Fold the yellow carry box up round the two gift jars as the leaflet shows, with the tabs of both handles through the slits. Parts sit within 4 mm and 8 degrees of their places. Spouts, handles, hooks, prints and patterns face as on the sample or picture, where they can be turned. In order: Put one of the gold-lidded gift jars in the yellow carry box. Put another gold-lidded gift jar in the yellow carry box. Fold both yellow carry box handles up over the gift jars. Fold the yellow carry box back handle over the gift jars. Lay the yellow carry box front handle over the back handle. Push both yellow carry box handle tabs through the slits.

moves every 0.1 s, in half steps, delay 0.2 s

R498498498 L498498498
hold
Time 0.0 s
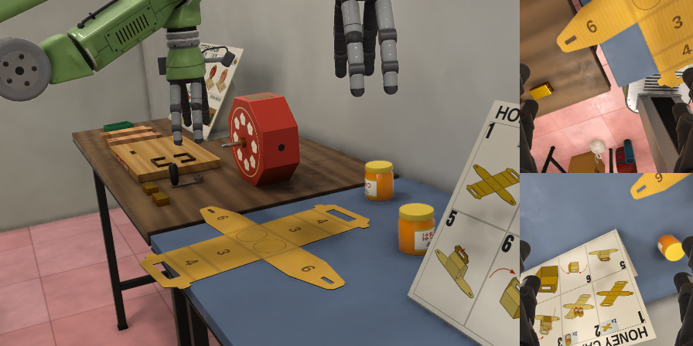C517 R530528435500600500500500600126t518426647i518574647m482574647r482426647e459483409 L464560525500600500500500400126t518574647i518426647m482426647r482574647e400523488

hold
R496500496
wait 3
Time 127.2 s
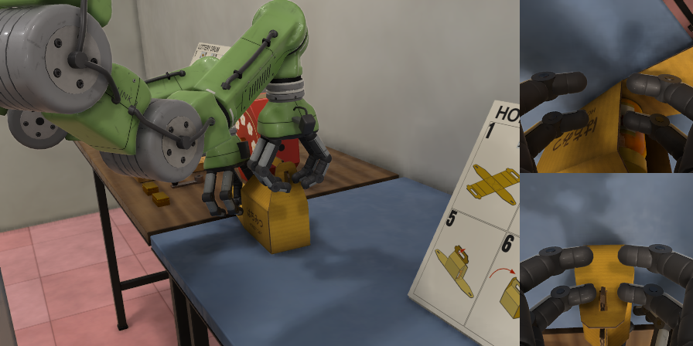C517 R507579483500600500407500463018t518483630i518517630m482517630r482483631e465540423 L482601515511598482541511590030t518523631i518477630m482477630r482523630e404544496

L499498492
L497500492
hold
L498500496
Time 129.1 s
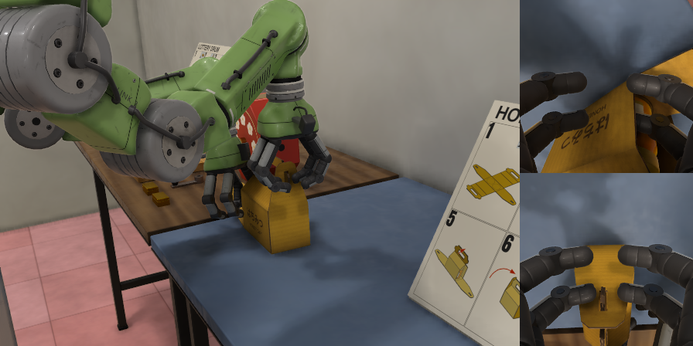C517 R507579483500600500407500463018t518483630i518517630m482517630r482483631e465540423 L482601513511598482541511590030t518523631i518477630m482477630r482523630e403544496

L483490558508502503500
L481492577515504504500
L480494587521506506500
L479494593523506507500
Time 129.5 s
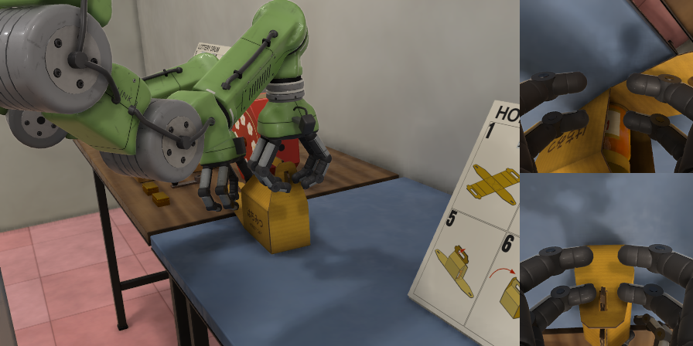C517 R507579483500600500407500463018t518483630i518517630m482517630r482483631e465540423 L479600522511598484542510590030t518523631i518477630m482477630r482523630e404544496

L479492595525506509500
L477494595525508509500t500499500i500501500m500501500r500498500
L476502589525512507500
L477510577525514507500
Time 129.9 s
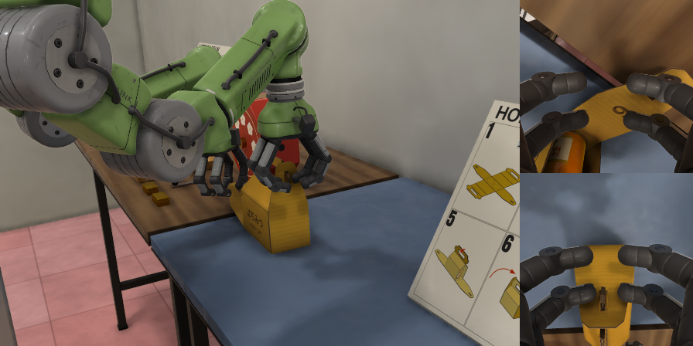C517 R507579483500600500407500463018t518483630i518517630m482517630r482483631e465540423 L475599542505600499545498589030t518523631i518477630m482477630r482523630e408545499

L484522550519510504500
L493532525510506503500
L497532510504504502500
L498524504
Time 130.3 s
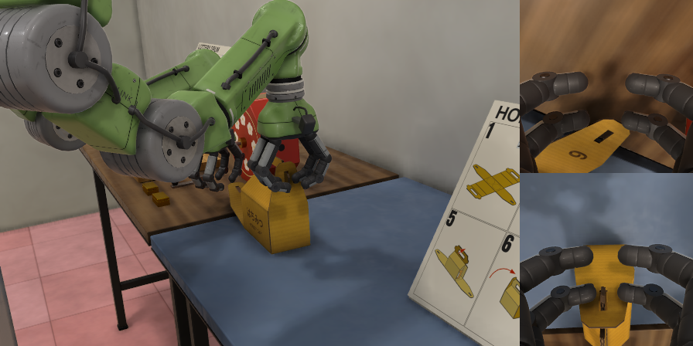C517 R507579483500600500407500463018t518483630i518517630m482517630r482483631e465540423 L470601558502599514553488584028t518522631i518478630m482478630r482521630e411547501

L498512500
hold
L500498498
hold
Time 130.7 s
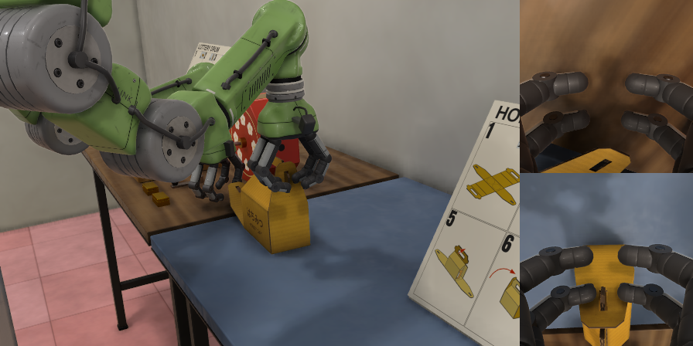C517 R507579483500600500407500463018t518483630i518517630m482517630r482483631e465540423 L470606560501599515555487583028t518522631i518478630m482478630r482521630e411549501

L502500498500502500500t500498500i500502500m500503500r500498500
L507500495498508502500t500496500i500504500m500505500r500496500
L515500490496516504500t500496500i500504500
L524498485493528507500t500499499i500502499m500502499r500498499
L530494480489540509500t500495497i500509496m500509496r500491496
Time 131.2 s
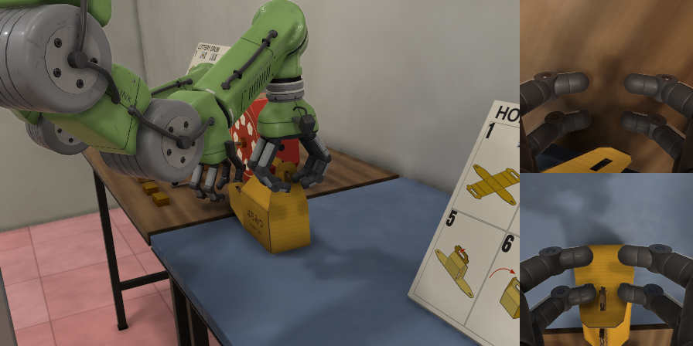C517 R507579483500600500407500463018t518483630i518517630m482517630r482483631e465540423 L470607560501599515557488581025t518520631i518479630m482480630r482520630e411549501

L530474478491546509500t500501500i500501500m500501500r500499500
L523456475493546507500t500496498i500507497m500508497r500493497
L521442469492544503500t500501502i500497503m500496503r500503503
L522436465492540501500m500497502r500503502
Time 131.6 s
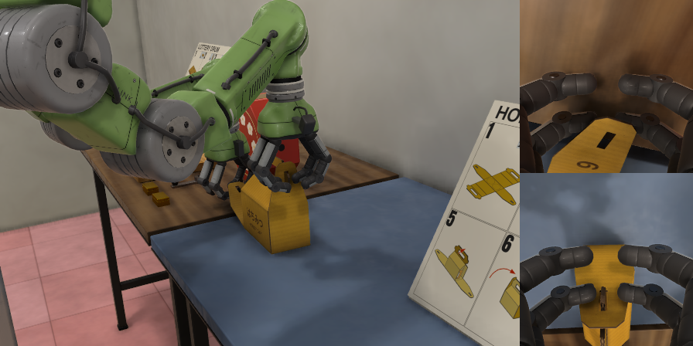C517 R507579483500600500407500463018t518483630i518517630m482517630r482483631e465540423 L476605556498600509577496564014t518516629i518486628m482487628r482514628e416548504

L523434459492528499500
L523438453490516497500
L522448445492508497500m500499500
L523456441494502499500
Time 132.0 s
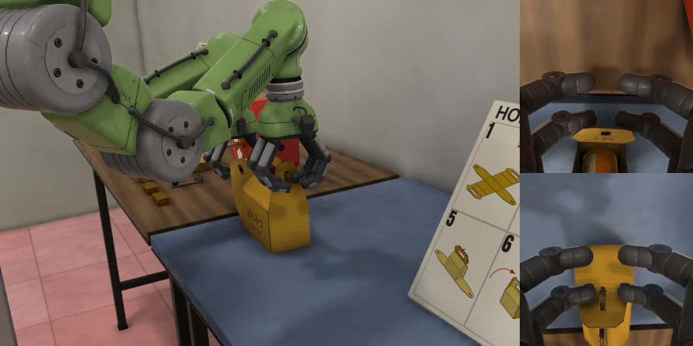C517 R507579483500600500407500463018t518483630i518517630m482517630r482483631e465540423 L482591549499600505592499540017t518517631i518483631m482484631r482516630e419544505

L523464439
L521474441
L517484454
L510492469
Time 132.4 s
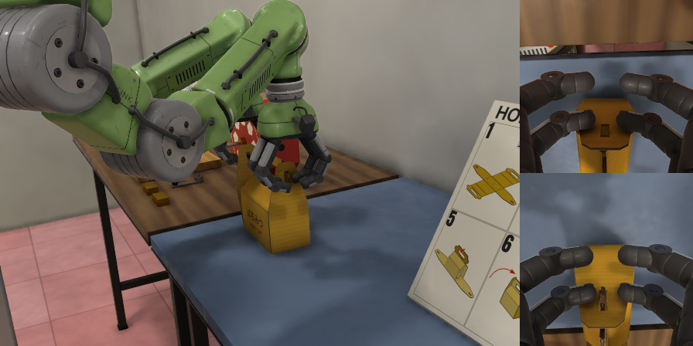C517 R507579483500600500407500463018t518483630i518517630m482517630r482483631e465540423 L487582536500600500593500537018t518517631i518483631m482483631r482517631e419538504

L507494477
L506496481
L504498485
L503498490
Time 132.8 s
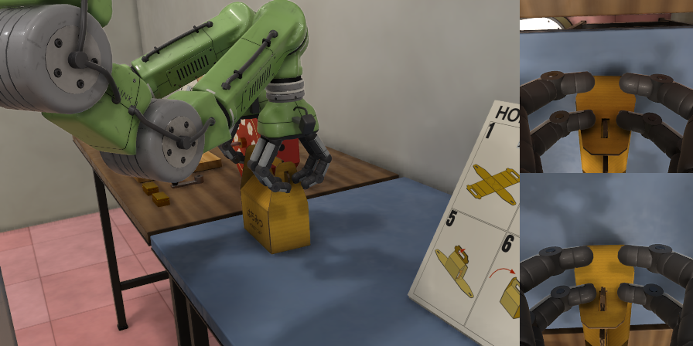C517 R507579483500600500407500463018t518483630i518517630m482517630r482483631e465540423 L490580529500600500593500537018t518517631i518483631m482483631r482517631e420536503

L501498492
hold
hold
hold
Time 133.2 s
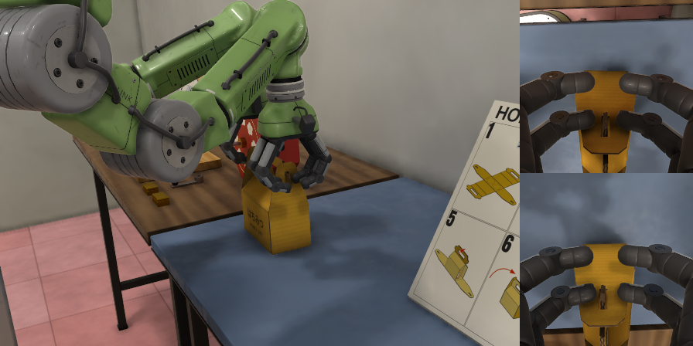C517 R507579483500600500407500463018t518483630i518517630m482517630r482483631e465540423 L491579527500600500593500537018t518517631i518483631m482483631r482517631e420536502

R501498492t500495500i500506500m500506500r500494500 L496498504t500505500i500495500m500494500r500506500
R506498481t500497500i500503500m500505500r500495500 L492496515t500502500i500498500m500496500r500504500
R514494464t500493500i500508500m500509500r500491500 L483494530t500507500i500493500m500491500r500509500
R520488451t500489500i500511500m500511500r500489500 L475490541t500511500i500489500m500489500r500511500
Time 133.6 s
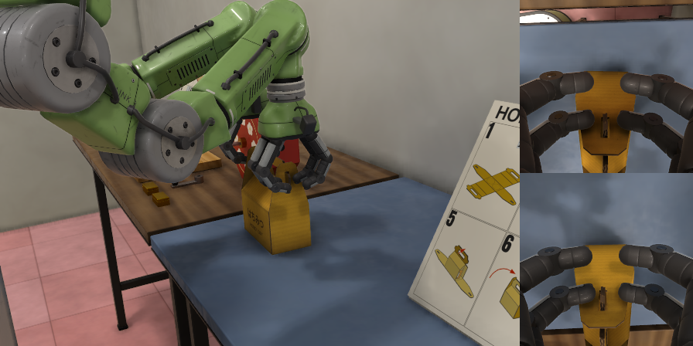C517 R507579482500600500407500463023t518480631i518519630m482519631r482481631e465540422 L490579528500600500593500537022t518519631i518481631m482481631r482519631e420536502

R524482445t500486504i500516506m500515506r500485506 L469480544t500515504i500484505m500485505r500515505
R524476445t500486511i500518514m500517514r500483514 L464470540t500515510i500482513m500483513r500517513
R524472445t500482515i500514513m500513513r500487513 L464466538t500518514i500483514m500484514r500516514
R524472449t500482511i500514509m500514509r500486509 L466466534t500517511i500482510m500482510r500518510
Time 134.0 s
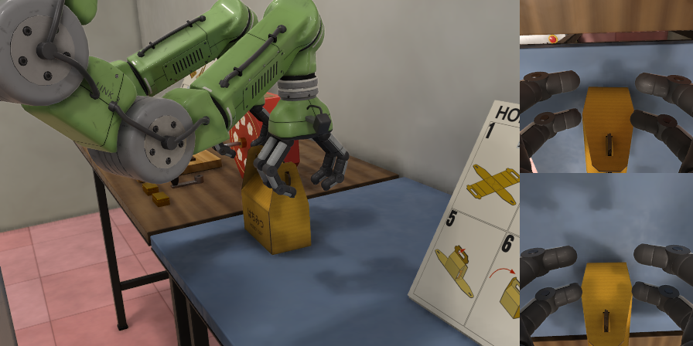C517 R512576472500600500407500463049t518468633i518532634m482533634r482467634e463538418 L485576536500600500593500537048t518532633i518468634m482468634r482532634e419535503

R519476459t500482505i500518504m500518504r500482504 L475474525t500518506i500482505m500483505r500517505
R511484475t500483501i500520502m500521502r500479502 L482484516t500517502i500482502m500482502r500518502
R505492487t500481500i500521501m500521501r500479501 L491492507t500519500i500482500m500482500r500518500
Rt500486501i500517500m500517500r500483500 Lt500514500i500483499m500483499r500517499
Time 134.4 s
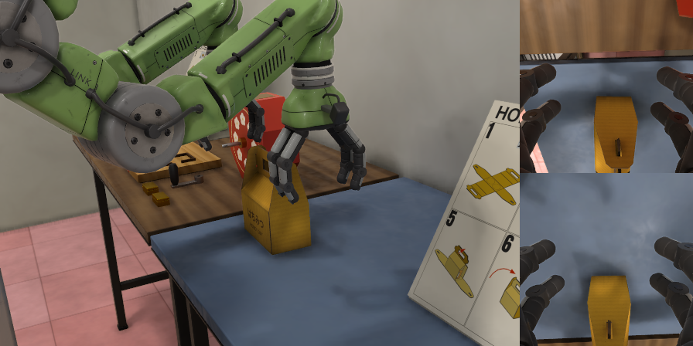C517 R517571462500600500407500463091t518446647i518553646m482553646r482447646e461534415 L479570543500600500593500537093t518554647i518445647m482445647r482555647e417532504

R500500498t500491501i500511500 Lt500509500
Rt500495500 Lt500506500r500506500
Rt500496499 Lt500504499i500499500
Rt500498499 Lt500502500
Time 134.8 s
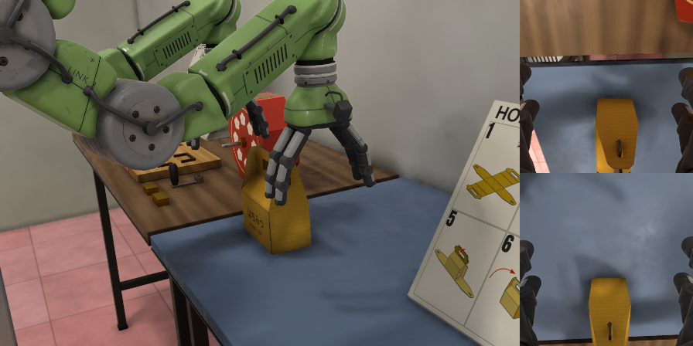C517 R517571461500600500407500463126t518428647i518574646m482574646r482426647e461533415 L478570543500600500593500537126t518571647i518426646m482426646r482574646e417531504

hold
Lr500499500
hold
hold
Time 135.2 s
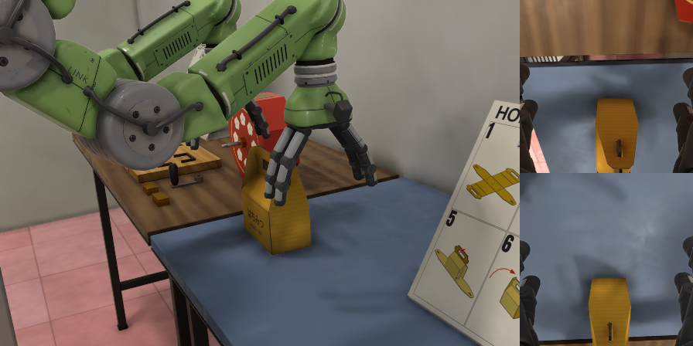C517 R517571461500600500407500463126t518426647i518574647m482574647r482426647e461533415 L478570543500600500593500537126t518575647i518426646m482426646r482575647e417531504

hold
hold
hold
hold
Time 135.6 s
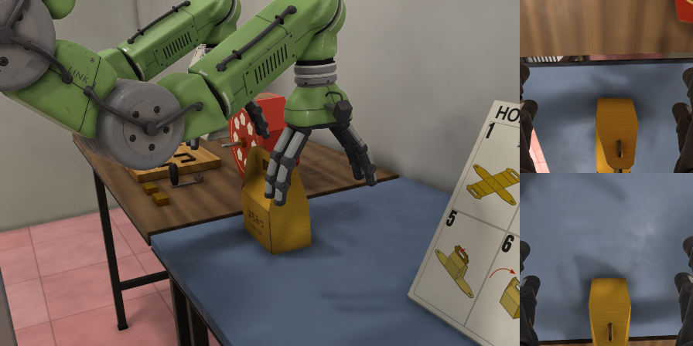C517 R517571461500600500407500463126t518426646i518574647m482574647r482426647e461533415 L478570543500600500593500537126t518574647i518426646m482426646r482574647e417531504

hold
hold
hold
hold
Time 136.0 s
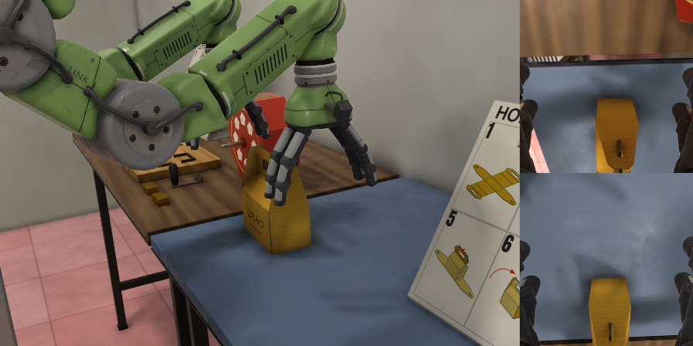C517 R517571461500600500407500463126t518426646i518574647m482574647r482426647e461533415 L478570543500600500593500537126t518574647i518426646m482426646r482574647e417531504

done
